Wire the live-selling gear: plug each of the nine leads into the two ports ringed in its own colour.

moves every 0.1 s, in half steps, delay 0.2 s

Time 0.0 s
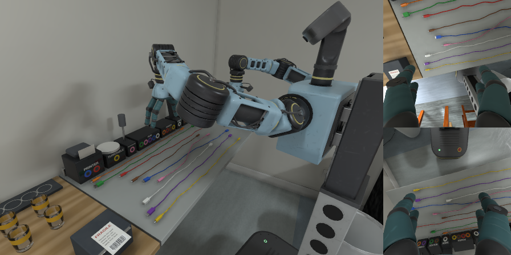C523 R554574491500600500429500430112t519434631i519566631m481566631r481434631e621529526 L478564421500600500571500570112t519566631i519434631m481434631r481566631e508527353

R503500499 L503498499
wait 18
L504500500500502500500
L502504504502510501500
L502514508505522503500
L500526514508540505500e494522498
L499538521512558508500e493536493
L497548524515576510500e493546488
L494554525518592516500e495552485
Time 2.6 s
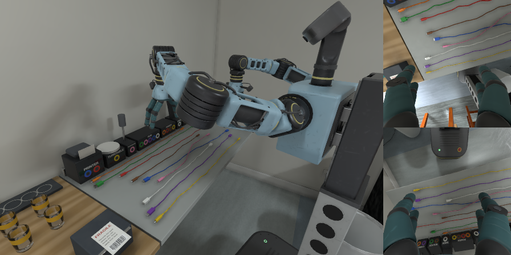C523 R554574491500600500429500430112t519434631i519566631m481566631r481434631e621529526 L478567423499600503580499560112t519566631i519434631m481434631r481566631e508530353

L490556522519604522500e501556477
L486556517518614531500e506556473
R504498500 L482552510516620541500e513556461
L477546499512626552500e525550454
L471538489503628562500
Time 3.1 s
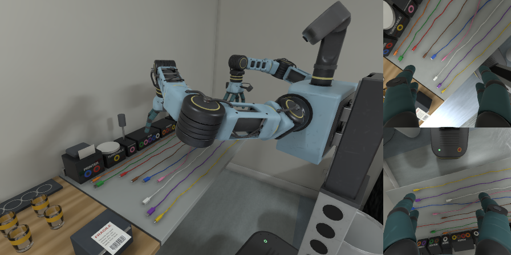C523 R554574491500600500429500430112t519434631i519566631m481566631r481434631e621529526 L475577428493598517600508498112t519566631i519434631m481434631r481566631e508541348

L468526480495628571500
Re499500497 L466514471485624576500e542520446
L468502465474620581500e545508448
Re498500499 L468492461464614582500e546490451
L472482463457608582500e546480458
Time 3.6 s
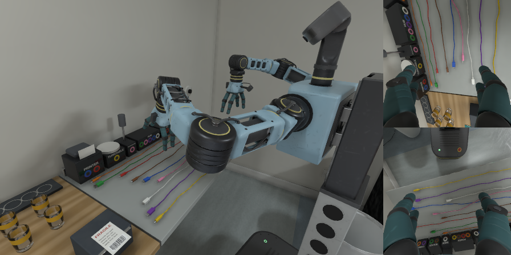C523 R554574491500600500429500430112t519434631i519566631m481566631r481434631e621529526 L468584426473591532554542427112t519566631i519434631m481434631r481566631e515547338

L478478467453598577500e541470465
L484474473452586571500e535472470
L490476479454574561500e530468479
L494478487460558551500e521476485
L498484492469544537500e514480493
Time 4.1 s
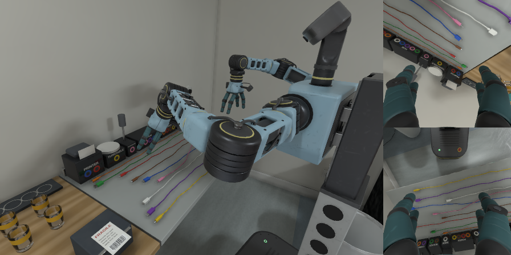C523 R554574491500600500429500430112t519434631i519566631m481566631r481434631e621529526 L462581419450579535473524407112t519566631i519434631m481434631r481566631e523542330

L500488496480528523500e509484496
L501492498e503492499
hold
hold
hold
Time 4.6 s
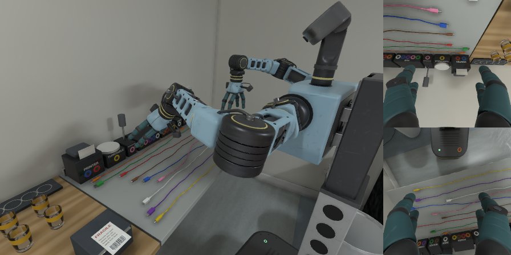C523 R554574491500600500429500430112t519434631i519566631m481566631r481434631e621529526 L461578418443574535448501415112t519566631i519434631m481434631r481566631e526539329

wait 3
L506498499
L506496499
hold
hold
L504498500
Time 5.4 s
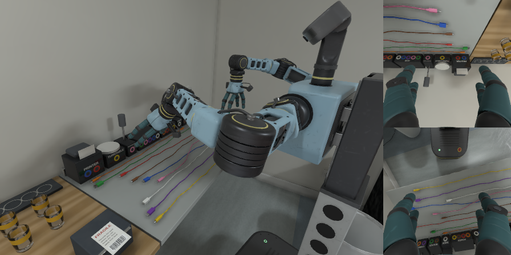C523 R554574491500600500429500430112t519434631i519566631m481566631r481434631e621529526 L462578418443574535448500415112t519566631i519434631m481434631r481566631e526539329

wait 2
R502500501
R491504513502498508500
R470514540507494523500e511524512
R441524578516490541500e528540523
R419528619529484559500e538560529
R410524652543480570500e551572532
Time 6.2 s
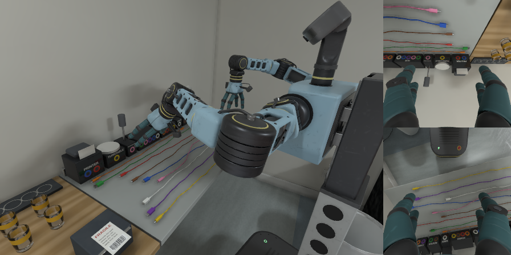C523 R551575494494600502430497429112t519434631i519566631m481566631r481434631e623532528 L462578417443574535448501415112t519566631i519434631m481434631r481566631e526539329

R418514669555476570500e561578532
R439502663560476562500e564568526
R461494636557480548500e556556519
R479492593543486532500e539540513
R491494551529492518500
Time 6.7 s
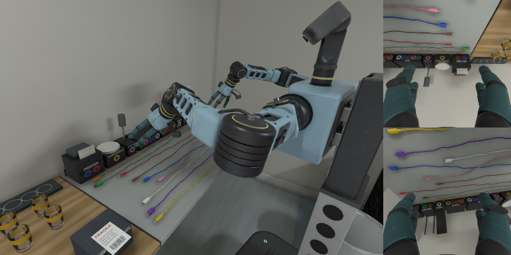C523 R534579524453585525444493418112t519434631i519566631m481566631r481434631e633545533 L462578418443574535448500415112t519566631i519434631m481434631r481566631e526539329

hold
R502498508507500504500
R502498504
hold
hold
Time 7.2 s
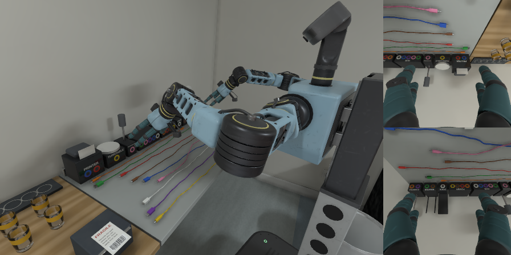C523 R532578533443575535448500415112t519434631i519566631m481566631r481434631e636548534 L462578418443574535448500415112t519566631i519434631m481434631r481566631e526540329

hold
hold
R504498500
R506498499
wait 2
R504498500
hold
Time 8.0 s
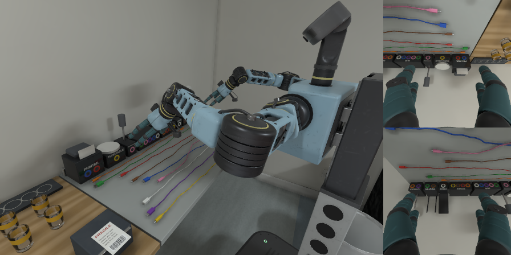C523 R532578533443574535448500415112t519434631i519566631m481566631r481434631e636548534 L462578418443574535448500415112t519566631i519434631m481434631r481566631e526540329

hold
R506502499498500499500t500501500i500499500m500499500r500501500 L503502499498500499500t500499500i500501500m500501500r500499500
R522524495494504491500t500512500i500488500m500488500r500512500 L499524494494504491500t500488500i500512500m500512500r500488500
R544552490489508481500 L493552488487508482500
R566582485481512471500t500511499i500489499m500489499r500511499 L489580481481512471500t500489500i500511500m500511500r500489500
R581602481476514463500t500511499i500490499m500490499r500510499 L486600477475514465500t500489500i500511500m500511500r500489500
R589612479471516460500t500512496i500489498m500489498r500511498 L485612476471516460500t500489497i500511499m500511499r500489499
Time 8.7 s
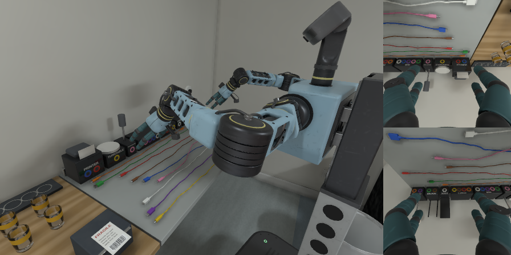C523 R537584532450580533445500416092t519446631i519554631m481554631r481446631e638549534 L461584416450580533445500416093t519554631i519445631m481445631r481555631e524540330

R595618478469516459500t500513489i500488492m500488492r500512492 L483616475469516459500t500489492i500511495m500511495r500489495
R596618476468516461500t500517483i500485486m500485486r500515486 L483618475468516461500t500485484i500512488m500512488r500488488
R596620476468516461500t500514485i500484483m500484483r500516483e526530500 L481618474469516463500t500485484i500516483m500516483r500484483
R595620478467516462500t500510489i500487486m500487486r500513486 L481618474468516465500t500488488i500514485m500514485r500486485
R594616479467516462500t500508494i500491490m500491490r500509490 L481616474468516465500t500491492i500510488m500510488r500490488
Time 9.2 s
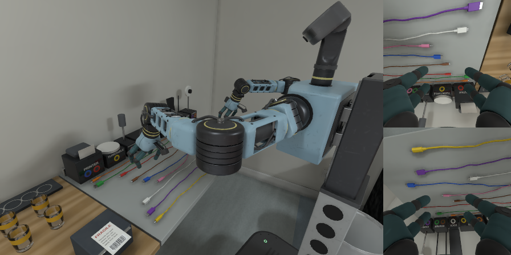C523 R555607527476595519436499423048t519470615i519534619m481534619r481466619e643556535 L457607411477595519436500423052t519532617i519464622m481464622r481536622e515546339

R586606481469514466500t500509497i500492494m500492494r500508494 L483606478470514469500t500492496i500508493m500508493r500492493
R575592484473512471500t500510499i500491497m500491497r500509497 L487590480474512474500t500491498i500508496m500508496r500492496
R552562488481508481500t500508500i500490499m500490499r500510499 L493562486480508483500t500489499i500509498m500509498r500491498
Rt500505500i500489500m500489500r500511500 Lt500495500i500511499m500511499r500489499
Rt500504500i500495500m500495500r500505500 Lt500495500i500506500m500506500r500494500
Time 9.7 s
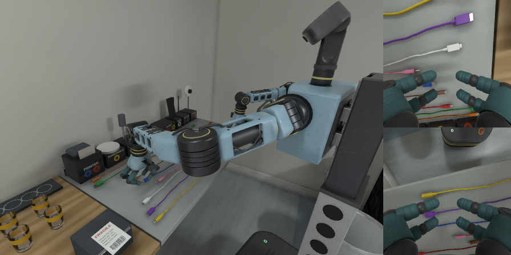C523 R571627523498600502429500429020t519484609i519520609m481520609r481480609e648562534 L454628406499600502429501429022t519517609i519479610m481479610r481521610e507557351

Rt500501500 Li500505500m500505500r500495500
Rt500505497i500495496m500495496r500505496 Lt500497498i500503498m500503498r500497498
Rt500501499i500499499m500499499r500501499 L502498501t500494496i500509494m500509494r500491494
Rt500504498i500494497m500494497r500506497 Lt500498499i500504498m500504498r500496498
Rt500499501i500501501m500501501r500499501 Lt500496498i500507496m500507496r500493496
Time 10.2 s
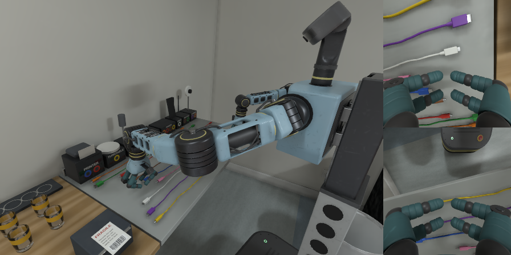C523 R573629523500600499429499430007t519489608i519512607m481512607r481488607e648562534 L454629406500600499429500430007t519511607i519488607m481488607r481512607e506558352

Rt500502499i500497499m500497499r500503499 Lt500503502i500497503m500497503r500503503
Rt500498501i500502502m500502502r500498502 L500498500t500503502
Rm500501502
hold
hold
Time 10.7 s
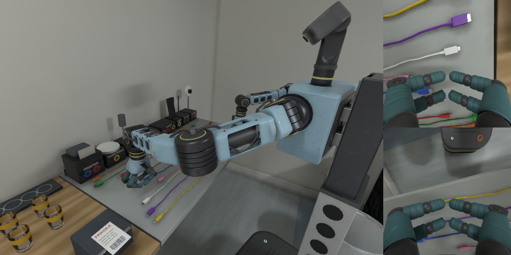C523 R573629523500600500429499430007t519489608i519511608m481511608r481489608e648562534 L454629406500600499429500430007t519511609i519489608m481489608r481511608e506558352

R503500499t500500501
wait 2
B502500501
B509498505
L502498501 B518496510
B528495515
B537494519
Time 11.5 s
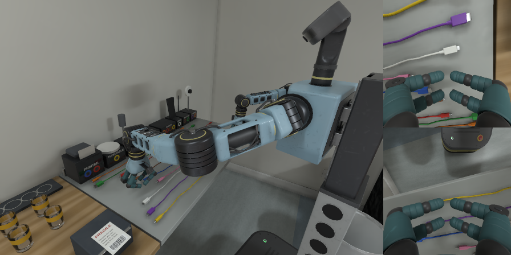C523 R571629524499600500430500429008t519488609i519512609m481512609r481488609e644562537 L453629406500600500429500429008t519512609i519488609m481488609r481512609e505558354

B545492523
B550491527
B554491529
B557491530
B558490530
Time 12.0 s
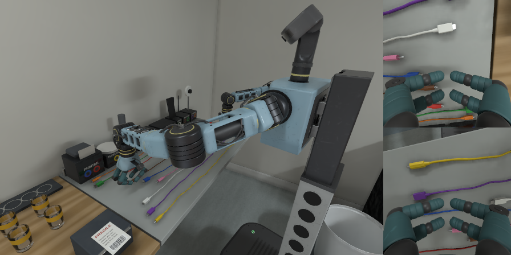C523 R548629538500600499436499423008t519488609i519512609m481512609r481488609e618563559 L440629411500600499435500424008t519512609i519488609m481488609r481512609e496558364

B556491530
B553491529
B548492526
B542493522
B534494518
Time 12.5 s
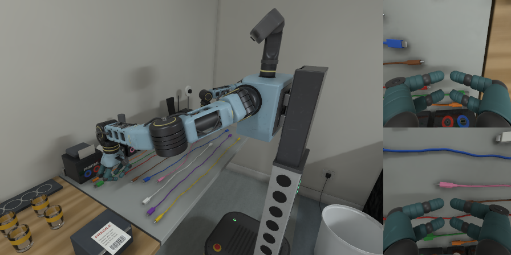C523 R516629554500600499445499417008t519488609i519512609m481512609r481488609e585562581 L423629416500600499444500417008t519512609i519488609m481488609r481512609e485558374

B526495514
B516497509
B507499504
hold
hold
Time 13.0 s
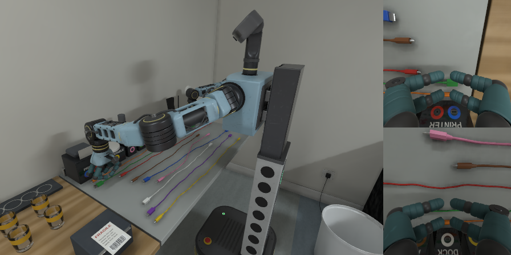C523 R500629560500600499449499414008t519488609i519512609m481512609r481488609e571562590 L415629417500600499449500414008t519512609i519488609m481488609r481512609e480558378

hold
hold
hold
hold
hold
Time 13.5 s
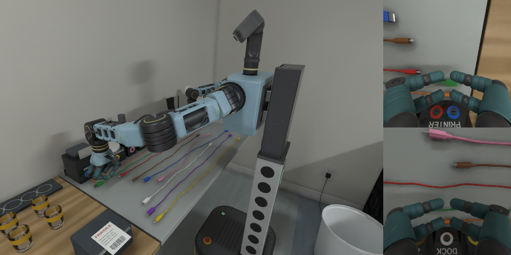C523 R501629560500600499449499414008t519488609i519512609m481512609r481488609e571562590 L415629417500600499449500414008t519512609i519488609m481488609r481512609e479558378

R485508509 L488506511
R467518519502500501500 L472516525
R446530529 L453528541
R434536536502500504500 L443536549
R435540535 L445540545
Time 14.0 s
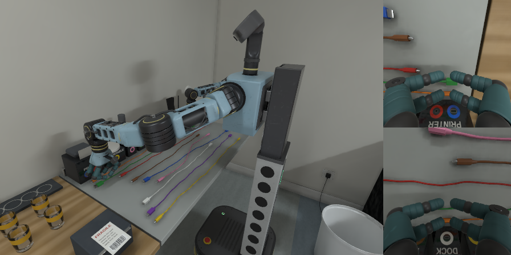C523 R498631561500600500449500414008t519488609i519512609m481512609r481488609e567564588 L413631419500600500449500414008t519512609i519488609m481488609r481512609e476561382

R446544529504500505500 L455540540501500503500
R467544519 L472540525
R484540511 L486536515
R495526504 L497526505
R506514499499498502500 L506516499499502502500
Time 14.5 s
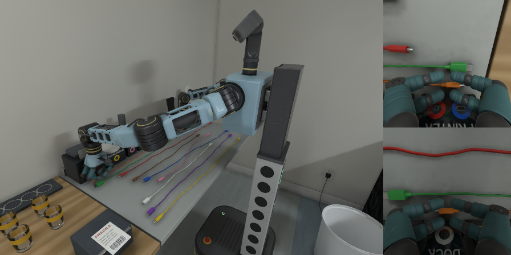C523 R487639567499600501449500414008t519488609i519512609m481512609r481488609e560567584 L403639426500600500449500414008t519512609i519488609m481488609r481512609e471567394

R521506490498494499500 L519512489500508500500t500502503
R537502479498486499500 L537510476500514500500t500503504
R554498471499480497500 L554508463502518501500t500505505
R563496464498478496500 L564508455502522501500t500506506
R557496470499480497500e531492515 L557508458500520500500t500507507
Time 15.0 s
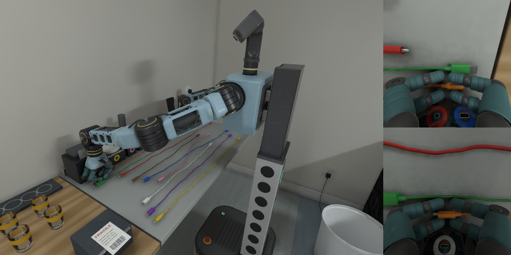C523 R490642566498600501453500412008t519488609i519512609m481512609r481488609e563568585 L405640425500600499445499416005t518508605i519488609m481488609r481512609e473566390

R543498478499486497500 L544508469501516498500t500507507
R525500487 L527510479t500507507
R512500493 Lt500503502r500502503
R505500496498498499500 Lr500503505
L509504496t500498498r500504506
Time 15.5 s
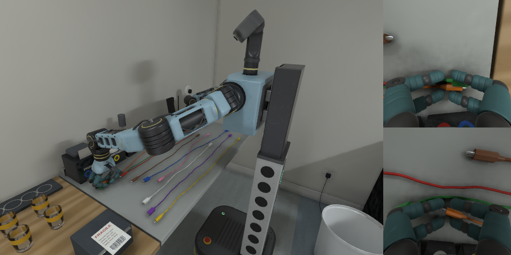C523 R498642561500600500462500407008t519488609i519512609m481512609r481488609e568567587 L413641419499600500436499423012t519516612i519488609m481488609r481509605e477563382

Lt500497497r500505507
Lt500497497r500506508
Lr500506508
Lr500507508
Lr500507509
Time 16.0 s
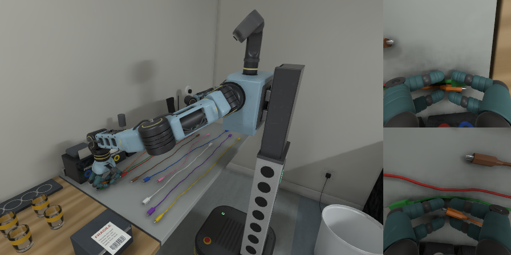C523 R499642561500600500463500407008t519488609i519512609m481512609r481488609e568567587 L414640419499600500436500423009t518513609i519488609m481488609r481510606e478563382

Lr500508509
Lr500508509
Lr500509509
Lr500509509
Lr500510509
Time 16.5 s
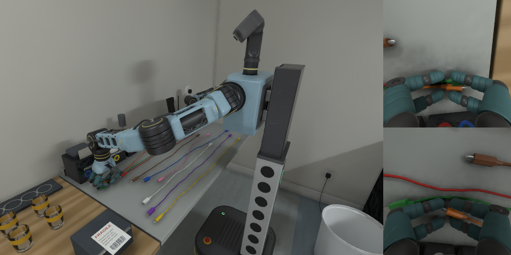C523 R499642561500600500463500407008t519488609i519512609m481512609r481488609e568567587 L414640419499600500436500423009t518513609i519488609m481488609r481510607e478563382

Lr500510509
Lr500511510
R502490497500502500500 L509502494499498497500
R507474493500506500500i500500501 L515486491499494497500
R513458487500514500500t500492500i500508500m500508500r500492500 L521470490499486497500t500507500i500492500m500492500r500521508
R516448482501528498500 L524458489499472497500r500522506
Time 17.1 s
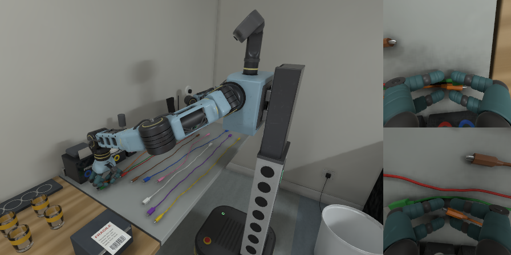C523 R499641561500600500463500407008t519488609i519512609m481512609r481488609e568567588 L414639419499600500436500423009t518513609i519488609m481488609r481511609e478562381

R517450480499542497500 L526454493499456497500t500506500r500518502
R515458481499558497500 L525456497499442497500i500497500m500497500r500498495
R512464481498568499500 L524462503499432497500r500490494
R507470481497574498500 L523466505498428496500r500489494
R505472482497574498500e497496501 L522470507498424496500
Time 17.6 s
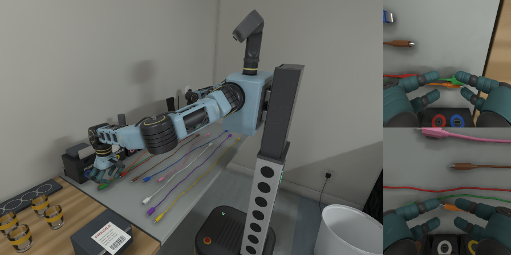C523 R501632557501600500441500419023t519480609i519520609m481519609r481480609e570565589 L418632418500600500457500410024t518520609i519480609m481480609r481529614e481558377

R504472483497576498500e496496500 L519470507499424497500
R500476486497576498500e493492500 L515474510499424497500
R496482488497576498500e492500497 L510482511501424498500
R490492494497576498500e490504496 L503492514500424496500
R484504499497576498500 L494502517502424497500
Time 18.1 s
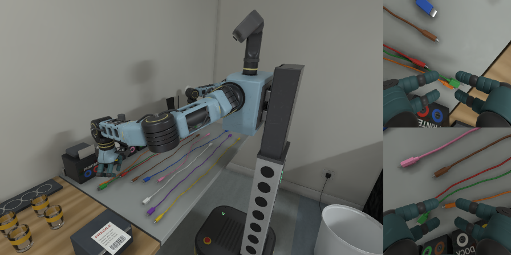C523 R502627554501600497409500459024t519480609i519520609m481520609r481480609e569564589 L422627419503600500507500400024t518520609i519480609m481480609r481520609e482556375

R479510503497576501500 L489508521502424497500
R475514505497576501500 L486512522501424498500
R475516505497576501500 L484516521501424498500e484510521
R477520507497574501500 L485520519501426498500
R481528507499566502500 L485526516503434499500
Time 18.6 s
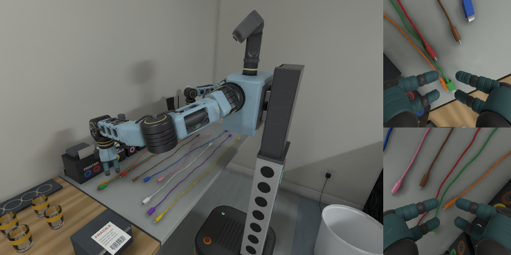C523 R498628554500600495400500509024t519480609i519520609m481520609r481480609e567566588 L420628423505600503556500417024t518520609i519480609m481480609r481520609e479559378

R487538506499552502500 L488536511503446499500
R492538505499536502500 L493536507502464501500
R496526502499520502500 L498526503500480500500
L502512501
R502504501
